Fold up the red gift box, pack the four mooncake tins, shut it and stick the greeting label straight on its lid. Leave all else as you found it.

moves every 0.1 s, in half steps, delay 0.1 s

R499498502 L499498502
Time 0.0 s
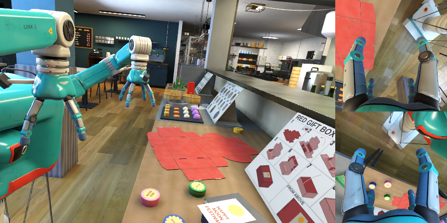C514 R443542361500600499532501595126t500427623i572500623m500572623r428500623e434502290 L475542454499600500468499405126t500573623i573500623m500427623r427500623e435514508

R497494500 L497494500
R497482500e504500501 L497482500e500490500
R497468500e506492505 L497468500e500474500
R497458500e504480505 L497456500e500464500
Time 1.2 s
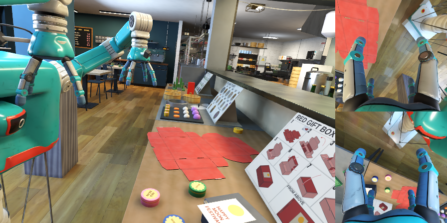C514 R442521361500600499532501595126t500427623i572500623m500572623r428500623e434489292 L475521454500600500467500405126t500573623i573500623m500427623r427500623e434495508

R500462500e499470502 L499462502e496460499
R497462500e500470503 L499462502e496460502
R497460500e500470503 L500460500e496456499
R500460500e500470503 L500458500e496454499
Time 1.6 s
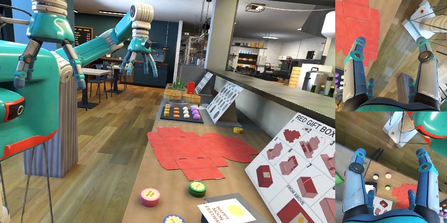C514 R442512361500600499532501595126t500427623i572500623m500572623r428500623e434482292 L475513454500600500468500405126t500573623i573500623m500427623r427500623e433486507

R500462500e500472503 L498462499e496456502
R500472500e502476501 L497472500e496460502
R500486500e504492501 L499486502e497478500
Le500494500
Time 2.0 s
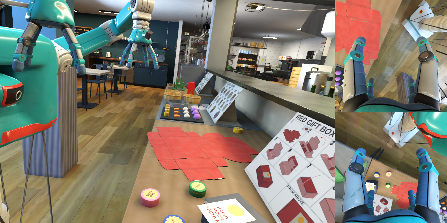C514 R443505361500600499532501595126t500427623i572500623m500572623r428500623e434476293 L475506454500600500468500405126t500573623i573500623m500427623r427500623e432476508

hold
R497494500
hold
hold
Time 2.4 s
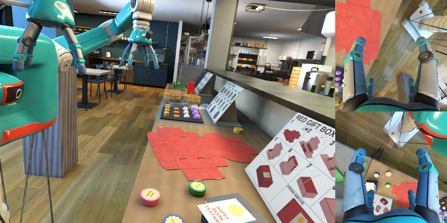C514 R443506361500600499532501595126t500427623i572500623m500572623r428500623e435476293 L475507454500600500468500405126t500573623i573500623m500427623r427500623e432476508

B500500502
B499500507
B499500515
B499500524
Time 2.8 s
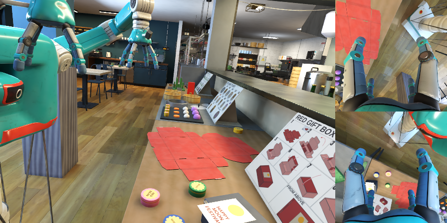C514 R443506361500600500531501595126t500427623i572500623m500572623r428500623e435476293 L474507455500600500468500405126t500573623i573500623m500427623r427500623e431475508

L496496502500498500500 B498501531
R499498502 B497502536
L499498502 B497503543
R502498501 B497504550
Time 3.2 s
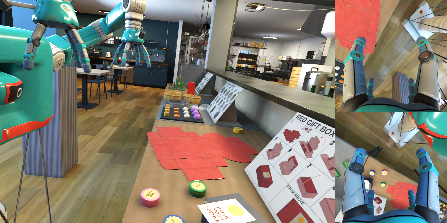C514 R442506367500600499522501598126t500427623i572500623m500572623r428500623e441476298 L465506464500600500478500402126t500573623i573500623m500427623r427500623e419475512

B496505556
B496507561
L497496500 B496508568
R499498502 B495510572
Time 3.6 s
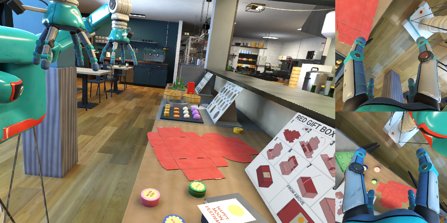C514 R442506377500600499506501600126t500427623i572500623m500572623r428500623e450476308 L448506477500600500495500400126t500573623i573500623m500427623r427500623e396476516

B494512576
B494514580
B494516585
B494518587
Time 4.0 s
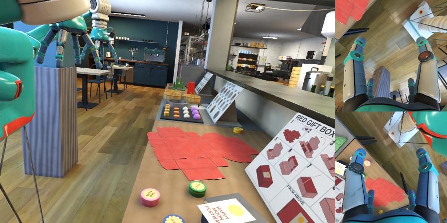C514 R438506391500600499484501599126t500427623i572500623m500572623r428500623e461476325 L423506489500600500516500401126t500573623i573500623m500427623r427500623e365476517

R500498500 B494520591
L497498500 B495522592
L499498502 B496524595
R499498502 B498526597
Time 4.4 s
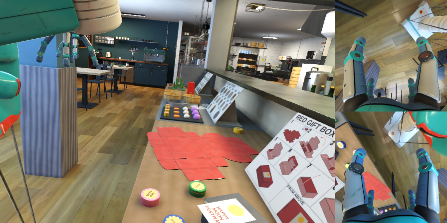C514 R431506404500600499462501592126t500427623i572500623m500572623r428500623e468476344 L393506496500600500538500408126t500573623i573500623m500427623r427500623e331476509

B499528594
B500530585
B500532576
B500534570
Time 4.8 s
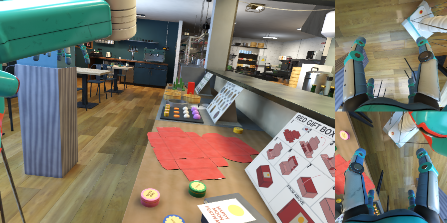C514 R420506418500600499438501579126t500427623i572500623m500572623r428500623e472476370 L359506496500600500562500422126t500573623i573500623m500427623r427500623e295476492

L502498501 B499536562
B499538560
B498539560
B499541552
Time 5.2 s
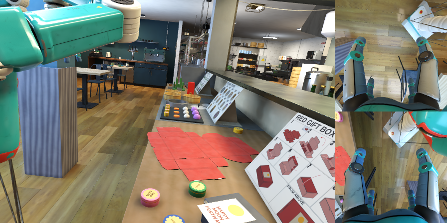C514 R410506426500600499423501564126t500427623i572500623m500572623r428500623e471476391 L335506490500600500577500436126t500573623i573500623m500427623r427500623e273476473

B498543546
B499544539
B498546534
B498547526
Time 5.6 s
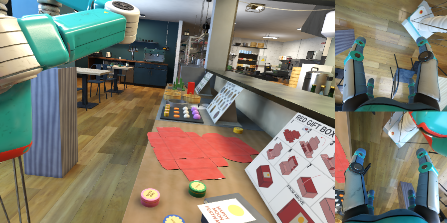C514 R403506431500600500415501552126t500427623i572500623m500572623r428500623e468476406 L319506484500600500585500448126t500573623i573500623m500427623r427500623e259476456

L502498501 B498548519
B498549520
B499550509
B501550501
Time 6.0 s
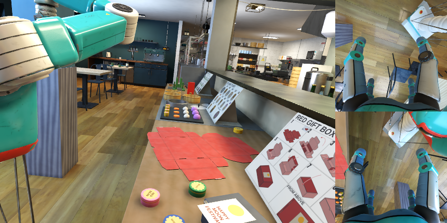C514 R400506433501600500412501548126t500427623i572500623m500572623r428500623e466476413 L313506481500600499588500452126t500573623i573500623m500427623r427500623e254476448

B508551494
R501498498 L502498501 B520551484
B531550481
B540549479
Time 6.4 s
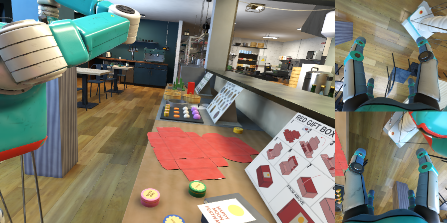C514 R401505439501600500410501545126t500427623i572500623m500572623r428500623e467476421 L313506485500600500590500456126t500573623i573500623m500427623r427500623e254476449

R502498504 B549548479
B555547479
B559546478
B561545478
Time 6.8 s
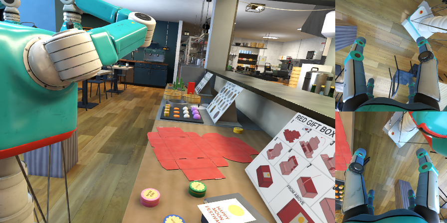C514 R412505461501600500410501544126t500427623i572500623m500572623r428500623e477476441 L323506506500600500590500456126t500573623i573500623m500427623r427500623e264475468

B561544478
B557543478
B552543478
B544542478
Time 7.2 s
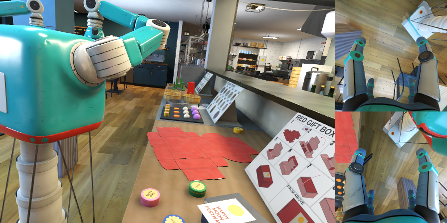C514 R424506485500600499410501544126t500427623i572500623m500572623r428500623e489476465 L335506530500600499590500456126t500573623i573500623m500427623r427500623e276475492

B534541478
B523541477
R498496493 L498496493 B511541476
B503541473
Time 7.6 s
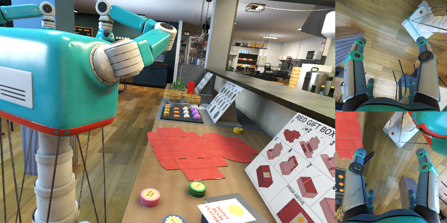C514 R430506498500600499410501544126t500427623i572500623m500572623r428500623e495476480 L341506542500600499590500456126t500573623i573500623m500427623r427500623e283476506

L499496494500502500500 B502541468
B504539468
B506539452
L500500503 B509538432
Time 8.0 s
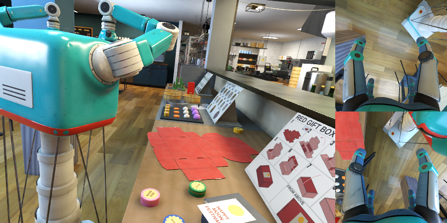C514 R433505498501600500412501548126t500427623i572500623m500572623r428500623e498476479 L347506547500600499587500451126t500573623i573500623m500427623r427500623e286475512

R502498497 L503498500 B511536420
L504498501 B513535411
L502498501 B515533402
B516530397
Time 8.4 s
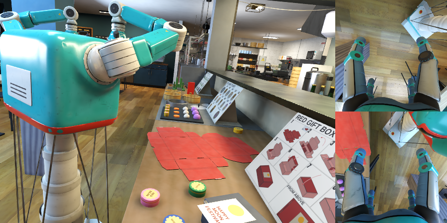C514 R445506498500600500421501561126t500427623i572500623m500572623r428500623e506476470 L368506560500600499579500438126t500573623i573500623m500427623r427500623e301475533

R503498500 L503498500 B517527395
R501498498500502500500 B518525394
B519522394
B519519395
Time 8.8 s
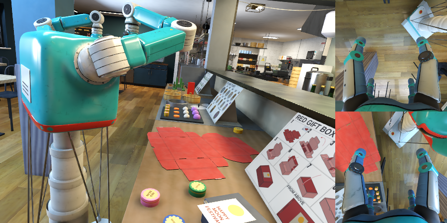C514 R461506494500600499437501578126t500427623i572500623m500572623r428500623e514476454 L400506572500600499563500422126t500573623i573500623m500427623r427500623e328475561

R501498498 B519516398
B518514404
B517511412
B515509424
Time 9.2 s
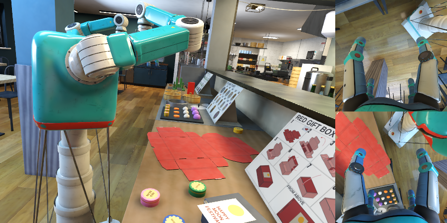C514 R476506487500600499456501590126t500427623i572500623m500572623r428500623e518476436 L433506577499600499544500410126t500573623i573500623m500427623r427500623e361475582

B513507438
B511505454
R499498502500498500500 L496496499 B509504470
B506503483
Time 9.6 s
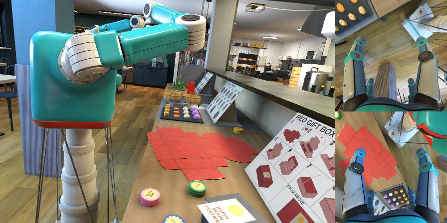C514 R484506481500600499469501595126t500427623i572500623m500572623r428500623e518476423 L454506576499600499531500405126t500573623i573500623m500427623r427500623e386475592

R496496499
L493496500
R496496499
hold
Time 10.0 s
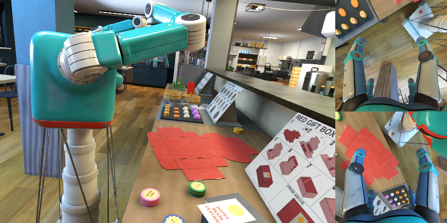C514 R485505480500600499470501596126t500427623i572500623m500572623r428500623e518476421 L456506576499600499529500404126t500573623i573500623m500427623r427500623e391475594

hold
L498498499
hold
hold
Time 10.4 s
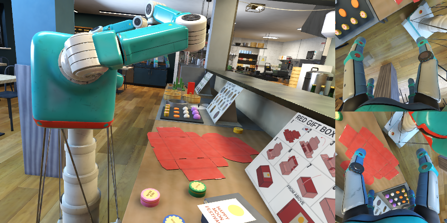C514 R485506481500600499471501596126t500427623i572500623m500572623r428500623e518476421 L457506576499600499529500404126t500573623i573500623m500427623r427500623e391475594

hold
B500500500
R498490499e500498503 L497488500e498492499
R498474499e501492506 L497474500e498476499
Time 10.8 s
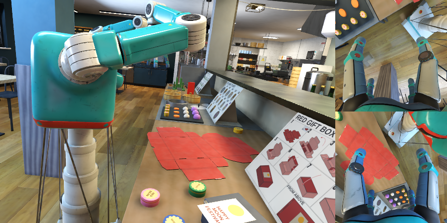C514 R485505481500600499471501596126t500427623i572500623m500572623r428500623e518476421 L457506576499600499529500404126t500573623i573500623m500427623r427500623e391475594

R497464500e500482507 L498464499e497464498
R498466499e499480504 L498466499e497464498
R498478499e500492503 L497478500e497476498
Re500502503 Le495484496
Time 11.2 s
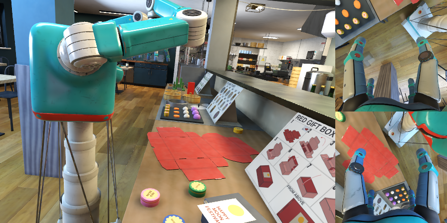C514 R485498481500600499471501596126t500427623i572500623m500572623r428500623e518473422 L457499576499600500529500404126t500573623i573500623m500427623r427500623e391469594

hold
R500498500
hold
hold
